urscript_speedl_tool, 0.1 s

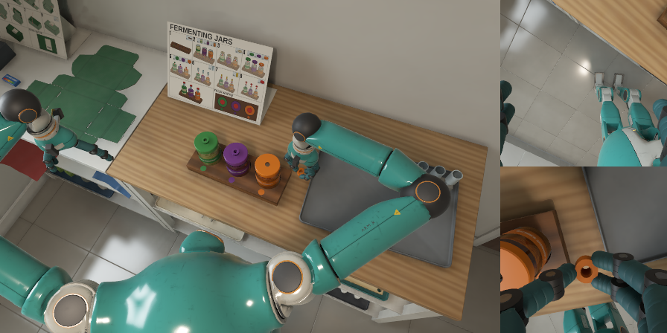R 93 918 451, 0 100 -1, 82 0 -57, 12, tips 0 -15 144, 12 15 146, -12 14 146. L -504 747 416, 0 100 0, 99 0 12, 126, tips 0 75 145, 12 -74 147, -12 -74 147. Base. Camera 1088, -6 89 46, 100 7 0

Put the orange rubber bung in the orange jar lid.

speedl(in_tool([-0.006, -0.225, -0.054, -0.02, 0.01, -0.99]), a=5) # right
rq_move(255) # right
set_thumb([0.000, 0.000, 0.000]) # right
set_index([0.000, 0.012, 0.003]) # right
set_middle([0.000, 0.000, 0.000]) # right
speedl(in_tool([0.000, 0.000, 0.000, 0.00, 0.00, 0.00]), a=5) # left
rq_move(0) # left
set_thumb([0.000, 0.000, 0.000]) # left
set_index([0.000, 0.000, 0.000]) # left
set_middle([0.000, 0.000, 0.000]) # left
set_base([0.000, 0.000, 0.00])
